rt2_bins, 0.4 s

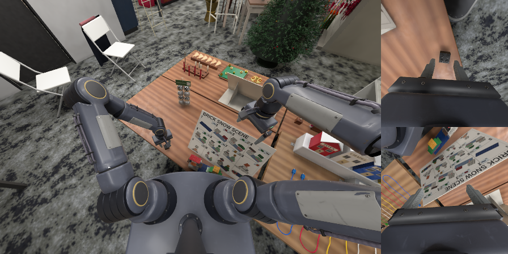R 314 -245 369, 0 1 -100, 90 43 0, 110. L 391 167 59, 0 0 -100, -47 88 0, 47. Base. Head 0 58. Camera 41 0 834, 53 0 -85, 0 -100 0

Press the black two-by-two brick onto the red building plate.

0 132 106 117 128 128 108 1 128 128 122 128 128 120 147 128 128 128 128 128
